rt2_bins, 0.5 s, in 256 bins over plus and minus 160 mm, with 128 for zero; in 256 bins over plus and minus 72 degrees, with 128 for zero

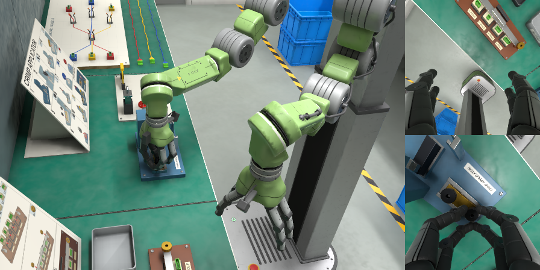R 523 81 849, -1 -1 -100, -65 76 0, 12, tips 19 -15 144, 18 13 145, -18 5 145, -18 -4 145. L 385 461 998, 0 0 -100, 65 -76 0, 126, tips 18 74 147, 18 -74 147, -18 -74 147, -18 74 147. Base. Camera 682 970 1681, -24 -74 -62, -96 26 7

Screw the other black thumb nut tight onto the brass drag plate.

0 128 128 128 128 128 128 226 129 109 137 130 156 145 128 158 148 128 98 149 128 128 128 128 128 128 0 128 128 128 128 128 128 128 128 128 128 128 128 128 128 128
